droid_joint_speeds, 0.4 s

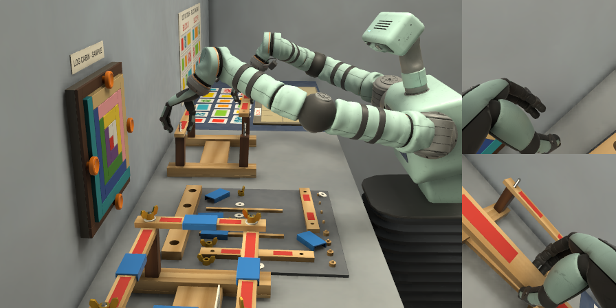R joints 102 68 -54 100 112 -110 88, 594 -200 207, -7 -1 -100, 100 1 -7, 25, tips 13 18 104, 17 55 105, 3 56 105. L joints 112 43 -61 48 97 -93 58, 752 178 225, 1 0 -100, -100 -2 -1, 35, tips 13 -16 104, 17 -63 105, 4 -63 105. Torso joints 135. Base. Camera 533 1510 625, 6 -94 -33, -100 -6 0

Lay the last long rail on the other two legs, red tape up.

[-0.01, -0.02, -0.02, 0.02, -0.02, -0.01, -0.04, 0.87, -0.004, 0.000, 0.000, 0.000, 0.000, 0.000, 0.000, 0.000, 0.000, 0.00, 0.00, 0.00, 0.00, 0.00, 0.00, 0.00, 0.57, 0.000, 0.000, 0.000, 0.000, 0.000, 0.000, 0.000, 0.000, 0.000, 0.000, 0.000, 0.000, 0.000]
